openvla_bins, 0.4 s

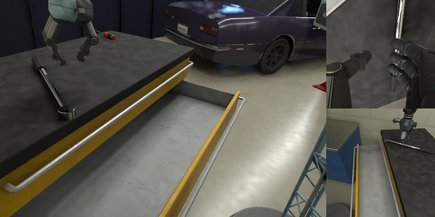R -276 -162 743, -19 85 48, -86 9 -50, 36, tips 0 -31 176, 30 29 178, 0 29 178, -30 28 178. Camera 1441, 8 -87 -49

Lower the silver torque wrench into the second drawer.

86 123 136 130 125 108 60 128 128 128 128 128 128 128 128 128 128 128 128
